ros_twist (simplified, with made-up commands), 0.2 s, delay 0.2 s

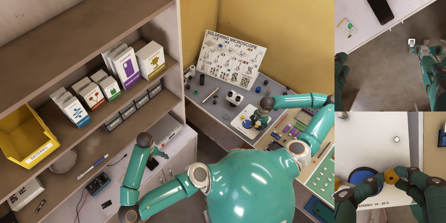R 368 -225 43, -1 2 -100, -89 -46 0, 13, tips 0 -16 145, 12 15 146, -12 14 146. L 223 421 205, 0 0 -100, 0 -100 0, 126, tips 0 75 145, 12 -74 147, -12 -74 147. Base. Camera -253 332 1350, 55 -3 -84, -19 -98 -9

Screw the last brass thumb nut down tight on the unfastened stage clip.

right_twist: {linear: {x: 0.000, y: -0.003, z: 0.004}, angular: {x: -0.03, y: 0.03, z: -2.18}}
right_gripper: {position: 0.000}
right_thumb: {thumb_x: 0.000, thumb_y: 0.000, thumb_z: 0.000}
right_index: {index_x: 0.000, index_y: 0.000, index_z: 0.000}
right_middle: {middle_x: 0.000, middle_y: 0.000, middle_z: 0.000}
left_twist: {linear: {x: 0.000, y: 0.000, z: 0.000}, angular: {x: 0.00, y: 0.00, z: 0.00}}
left_gripper: {position: 0.126}
left_thumb: {thumb_x: 0.000, thumb_y: 0.000, thumb_z: 0.000}
left_index: {index_x: 0.000, index_y: 0.000, index_z: 0.000}
left_middle: {middle_x: 0.000, middle_y: 0.000, middle_z: 0.000}
cmd_vel: {linear: {x: 0.000, y: 0.000}, angular: {z: 0.00}}
